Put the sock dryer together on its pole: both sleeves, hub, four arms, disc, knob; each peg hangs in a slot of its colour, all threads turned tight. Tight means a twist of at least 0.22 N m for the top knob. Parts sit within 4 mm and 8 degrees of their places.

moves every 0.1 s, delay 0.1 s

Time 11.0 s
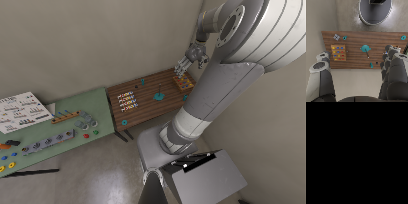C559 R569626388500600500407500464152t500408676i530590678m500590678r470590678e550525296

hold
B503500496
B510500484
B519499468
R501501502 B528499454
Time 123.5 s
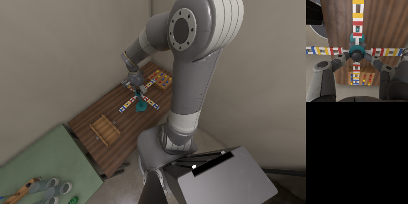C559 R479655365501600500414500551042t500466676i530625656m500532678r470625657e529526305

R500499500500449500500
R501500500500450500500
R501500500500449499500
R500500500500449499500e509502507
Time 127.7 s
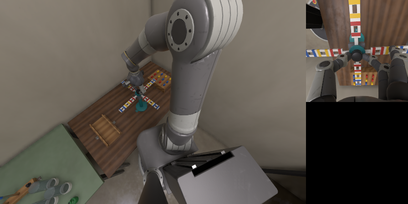C559 R479655366500600500444500583029t500472675i530599675m500525678r470599675e527525304

R500500501500548500500e499499499
R501500500500549500500
R501500500500549500500
R500500500500548500500
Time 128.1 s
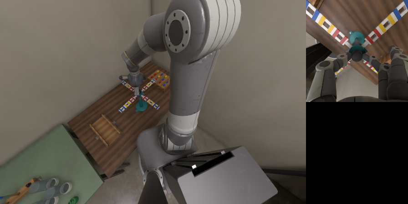C559 R479655366500600500516500599029t500472675i530599675m500525678r470599675e526525303

R501500500500548500500
R501500500500549500500
R501500500500549500500
R501499500500549500500
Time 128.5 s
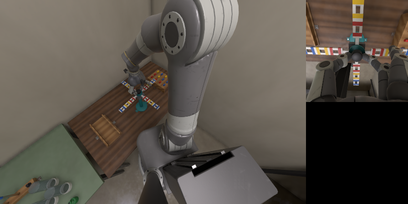C559 R479655366500600500579500561029t500472675i530599675m500524678r470599675e525525302

R500499500500549500500
R500500500500549500500
R501500500500548500500
R501500500500548500500
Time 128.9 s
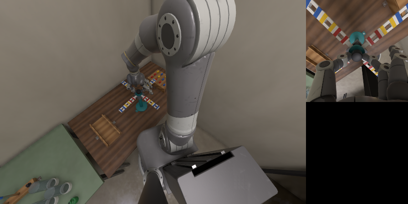C559 R479655366500600500600500491029t500472675i530599675m500525678r470599675e523525301

R500500499500549500500
R500500499500549500500
R500500500500548500500
R500499500500535500500
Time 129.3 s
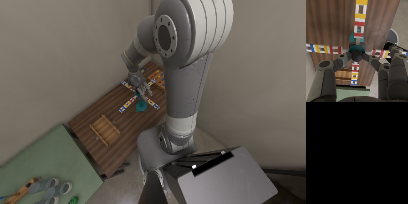C559 R479655366500600500566500425029t500472675i530599675m500525678r470599675e522525300

R500499500500515500500
hold
R500500500500500500500
hold
Rt500513496
Rt500506498m500491497
